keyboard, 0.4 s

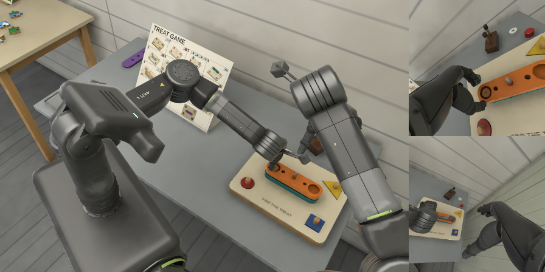R 260 552 473, 0 100 0, 81 0 58, 96, tips 15 -12 123, 21 106 124, 4 106 125, -13 107 122, -28 104 102. L 243 899 661, 0 100 0, -45 0 -90, 45, tips 15 -17 124, 24 -76 125, 7 -77 125, -10 -40 66, -21 -39 60. Base. Camera 1010, 1 76 65, 100 -1 0

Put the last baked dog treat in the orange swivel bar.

L> a83 r7 w34 x22 thumb 1 -17 -3 index -1 8 -1 middle -1 7 -2 ring 0 0 -3 little 0 0 -2
